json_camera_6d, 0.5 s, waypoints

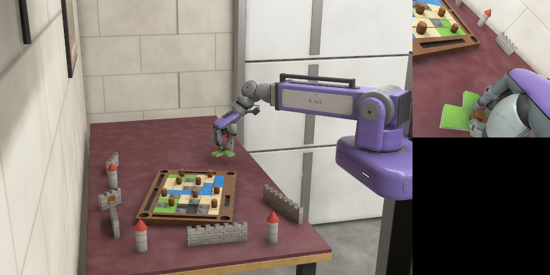R 67 31 1839, -1 95 32, -97 7 -24, 10, tips 15 36 121, 23 61 122, 6 60 123, -8 29 70, -16 30 61. Base. Camera 672, -1 -95 -32
{"arm": {"position": [0.067, 0.031, 1.839], "rotation": [0.250, 0.307, -0.918, -0.968, 0.071, -0.240], "gripper": 0.010, "thumb": [0.015, 0.036, 0.121], "index": [0.023, 0.061, 0.122], "middle": [0.006, 0.060, 0.123], "ring": [-0.008, 0.029, 0.070], "little": [-0.016, 0.030, 0.061]}, "base": [0.000, 0.000, 0.000]}

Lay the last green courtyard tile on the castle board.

{"arm": {"position": [-0.016, 0.040, 1.747], "rotation": [0.049, 0.332, -0.942, -0.998, -0.022, -0.060], "gripper": 0.000, "thumb": [0.016, 0.053, 0.114], "index": [0.022, 0.052, 0.120], "middle": [0.006, 0.050, 0.118], "ring": [-0.008, 0.028, 0.064], "little": [-0.016, 0.030, 0.058]}, "base": [0.000, 0.000, 0.000]}
